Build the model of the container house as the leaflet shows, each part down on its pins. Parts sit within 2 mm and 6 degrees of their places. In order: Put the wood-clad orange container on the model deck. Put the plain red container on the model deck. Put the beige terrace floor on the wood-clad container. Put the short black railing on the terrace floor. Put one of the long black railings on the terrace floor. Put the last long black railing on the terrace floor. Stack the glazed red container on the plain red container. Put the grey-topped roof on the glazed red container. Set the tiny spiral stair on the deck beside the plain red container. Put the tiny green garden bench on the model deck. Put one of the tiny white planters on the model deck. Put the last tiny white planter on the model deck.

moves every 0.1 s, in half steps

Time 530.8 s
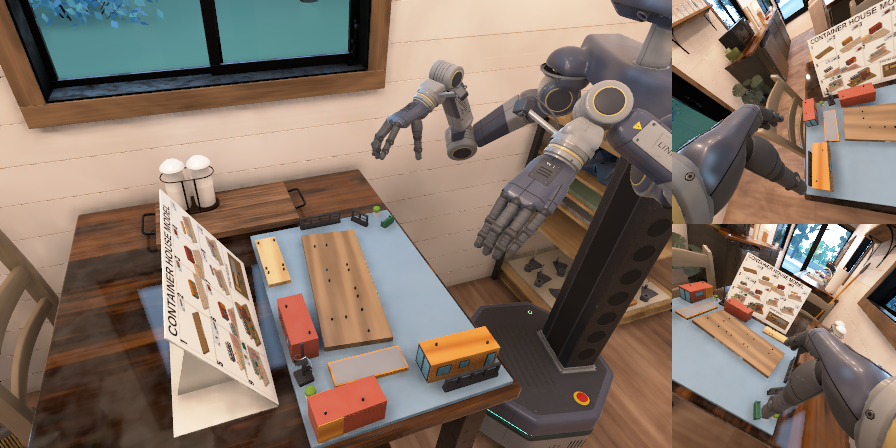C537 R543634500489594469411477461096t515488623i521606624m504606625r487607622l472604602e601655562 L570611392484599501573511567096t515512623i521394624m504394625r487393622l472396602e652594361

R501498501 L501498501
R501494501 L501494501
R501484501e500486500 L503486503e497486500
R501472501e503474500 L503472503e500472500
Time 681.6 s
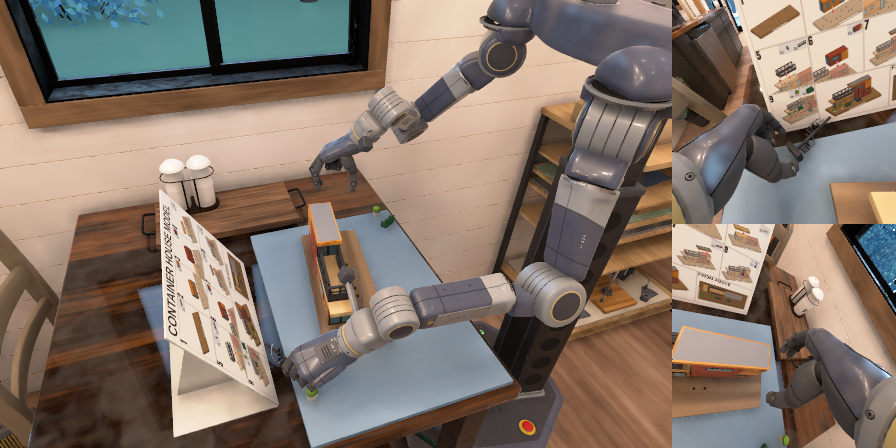C537 R502643478501600503403500526068t515505625i524588626m506588625r490540566l479539560e553627534 L488680375479592533588503548031t515485624i515422625m507456574r490460566l479461559e598643387

L528500464500492500500 B499504476
L528498464500490500500 B500503477
L528498464500490500500 B500503477
L527498465499492501500 B499504477
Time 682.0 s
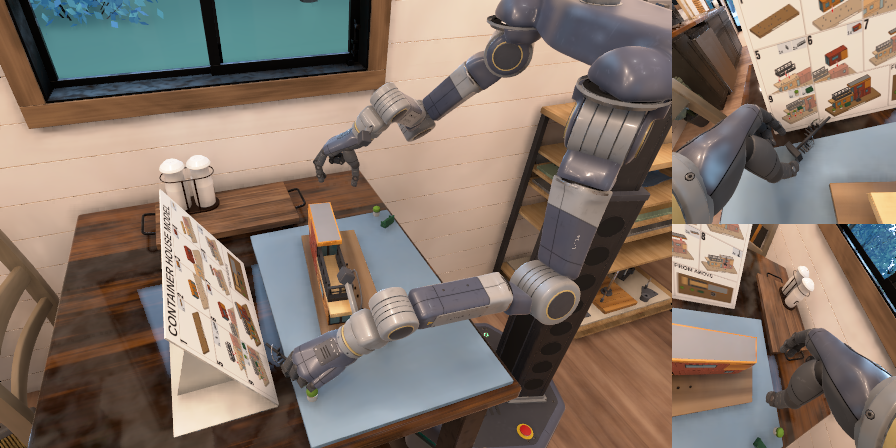C537 R503643486502600503406500533068t515505625i524588626m506588625r490540566l479539560e559627538 L487681375479592534588502547031t515485624i515422625m507456574r490460566l479461559e596644390

L526500466500492500500 B499504478
L526498466500492500500 B499503480
L524498468500492500500 B499503481
L523500472500492500500 B499503481
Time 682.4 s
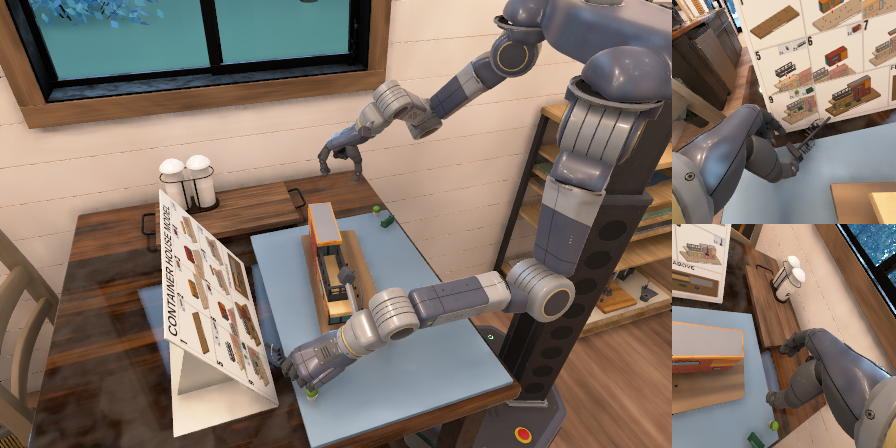C537 R506643492502600503408500539068t515505625i524588626m506588625r490540566l479539560e564627541 L487681375479592534588503547031t515485624i515422625m507456574r490460566l479461559e596645392

L522498474500492500500 B500503482
L520498475500494500500 B500503484
L518500478500494500500 B499502486
L516498480 B499502487
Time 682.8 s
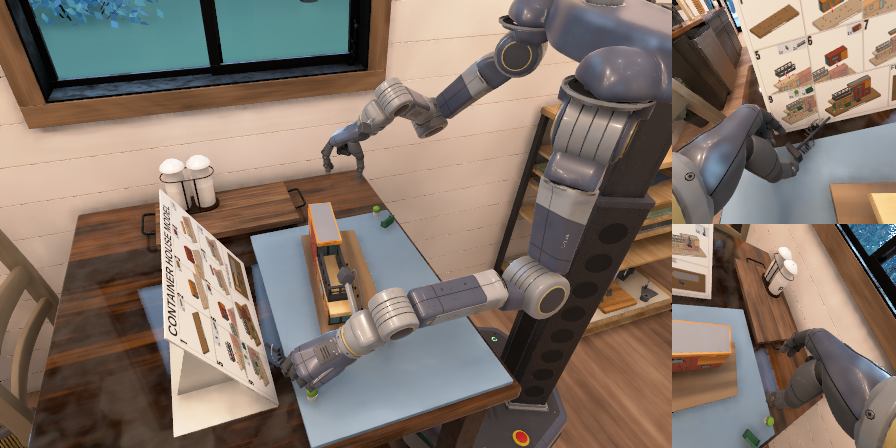C537 R507643497502600503410500544068t515505625i524588626m506588625r490540566l479539560e569627542 L487681375479592534588503547031t515485624i515422625m507456574r490460566l479461559e595646394

L515496484500496500500 B500502489
L512498487500496500500 B500502491
L510500490 B500501493
L507500493500498500500 B500501495
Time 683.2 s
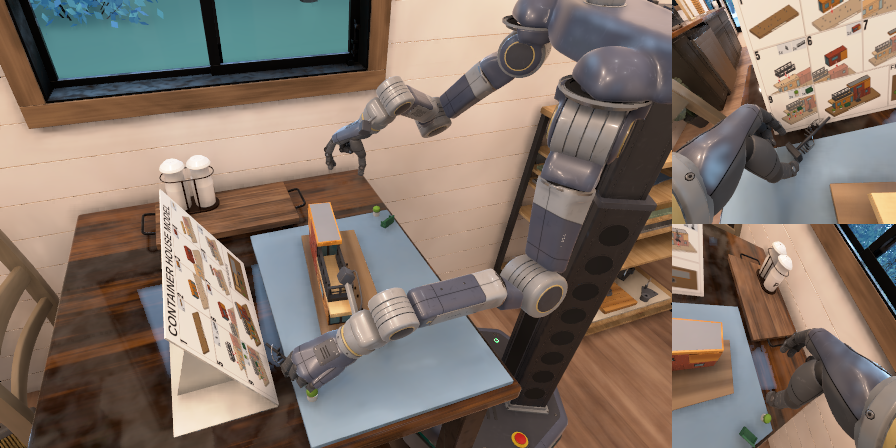C537 R509643499502600503411500546068t515505625i524588626m506588625r490540566l479539560e571627543 L487681375479592534588503547031t515485624i515422625m507456574r490460566l479461559e594646395

L506498497 B500500497
L504498498
hold
hold
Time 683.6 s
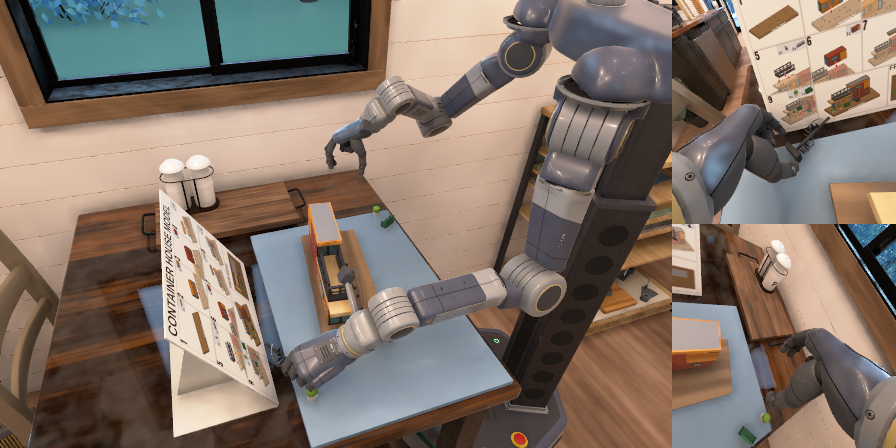C537 R509643500502600503412500547068t515505625i524588626m506588625r490540566l479539560e571627544 L487681375479592534588503547031t515485624i515422625m507456574r490460566l479461559e594646396

hold
L500490503497500497500
L499480504493498493500
L496478507488496486500
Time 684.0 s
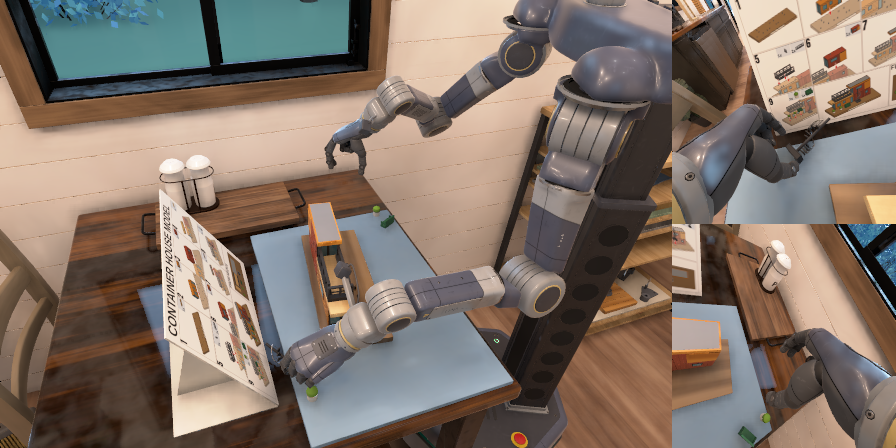C537 R509643500502600503412500547068t515505625i524588626m506588625r490540566l479539560e571627544 L487678376483594530588501548031t515485624i515422625m507456574r490460566l479461559e593646395

L492480512484494482500
L489482515479492478500
L488484513476490475500
L486488515475490474500
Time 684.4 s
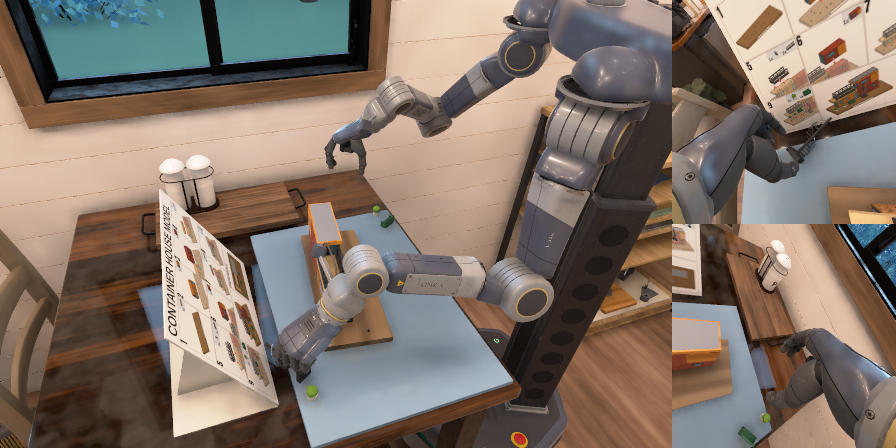C537 R509643500502600503412500547068t515505625i524588626m506588625r490540566l479539560e571627544 L485675378498599514584494554031t515485624i515422625m507456574r490460566l479461559e586644390

L485490516474490476500
L485490519472490477500
L487492518472490477500
L487494518472490477500
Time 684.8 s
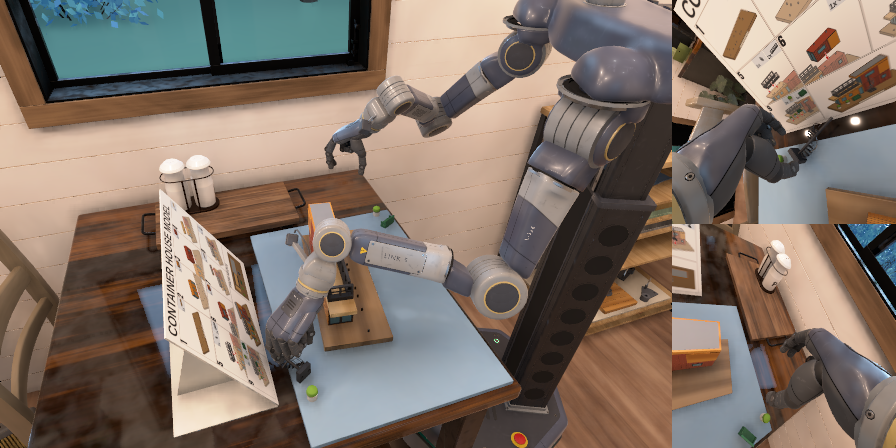C537 R509643500502600503412500547068t515505625i524588626m506588625r490540566l479539560e571627544 L482673380516599494578491562031t515485624i515422625m507456574r490460566l479461559e572639387

L485496516472490477500
L484498518472490477500
L484498518471490478500
L484498518470490480500
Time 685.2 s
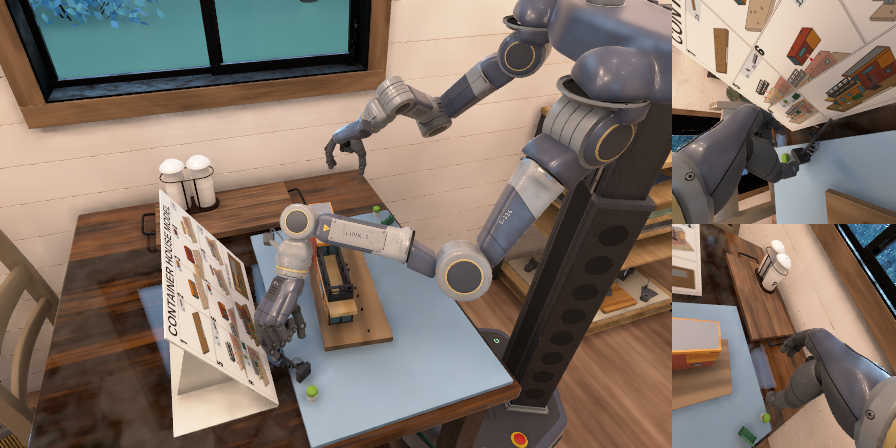C537 R509643500502600503412500547068t515505625i524588626m506588625r490540566l479539560e571627544 L479673383534591475571493570031t515485624i515422625m507456574r490460566l479461559e557631390

L487498518470492480500
L487500518470492480500
L485502516471492481500
L485502516475494485500
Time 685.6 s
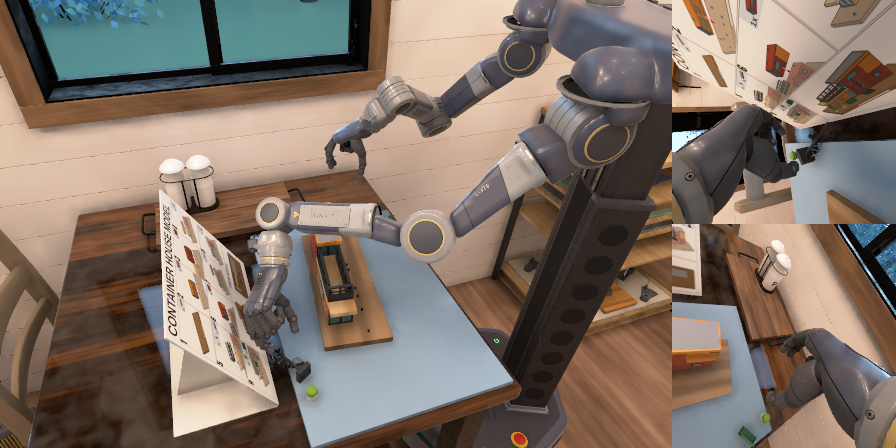C537 R509643500502600503412500547068t515505625i524588626m506588625r490540566l479539560e571627544 L475673386548577459566499575031t515485624i515422625m507456574r490460566l479461559e543620400

L488504513480494489500
L496504507487496493500
L504504501
L508506497499500499500
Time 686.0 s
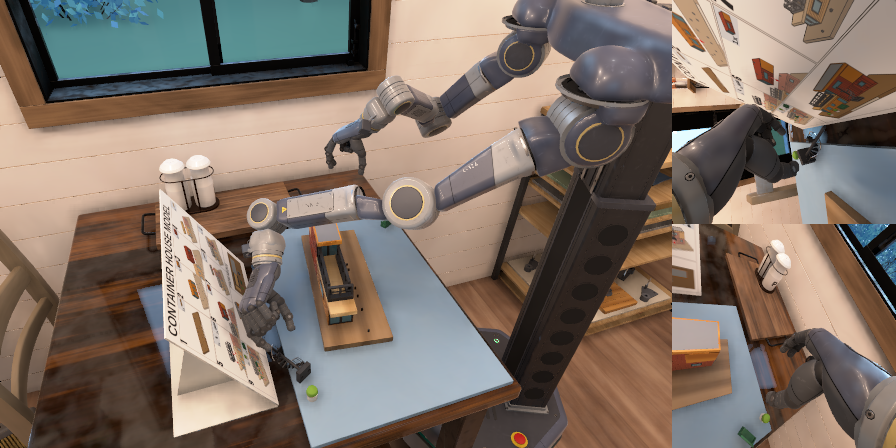C537 R509643500502600503412500547068t515505625i524588626m506588625r490540566l479539560e571627544 L474674388552572454564502576031t515485624i515422625m507456574r490460566l479461559e537611412

L508506494
L510508493
L514510491
L512508492
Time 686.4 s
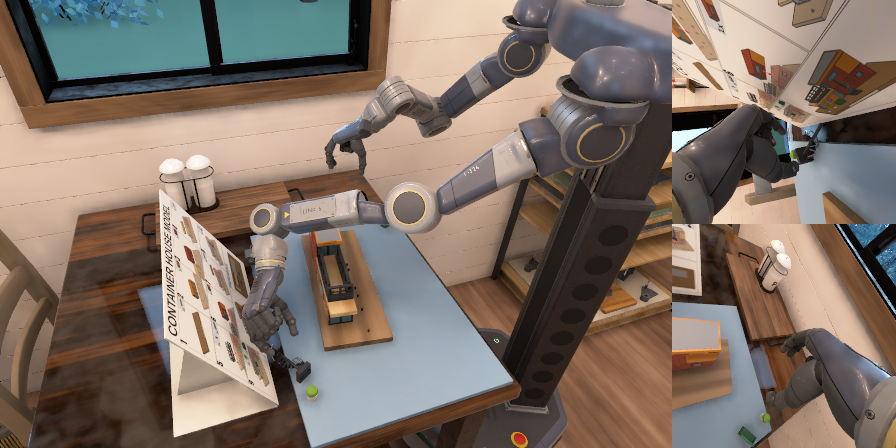C537 R509643500502600503412500547068t515505625i524588626m506588625r490540566l479539560e571627544 L475676387553571454565502576031t515485624i515422625m507456574r490460566l479461559e538613411

L508504494
L507502495
hold
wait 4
L504496501
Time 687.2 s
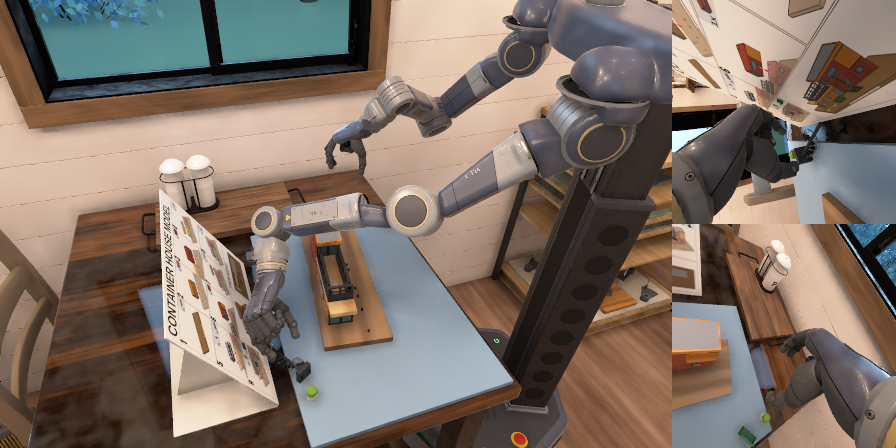C537 R509643500502600503412500547068t515505625i524588626m506588625r490540566l479539560e571627544 L476677386553571454565502576031t515485624i515422625m507456574r490460566l479461559e538614410

hold
hold
hold
L514508494496498499500t500497500i500503500
